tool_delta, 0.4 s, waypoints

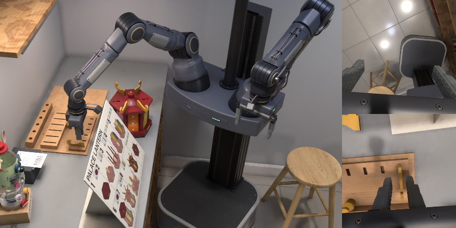R -312 1208 1376, 1 100 1, -7 1 -100, 22. L 334 983 1189, 0 100 0, -82 0 58, 110. Base. Camera 1292, 3 62 79, 100 -5 0

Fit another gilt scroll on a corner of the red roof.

R498503544500500500500 L500500500
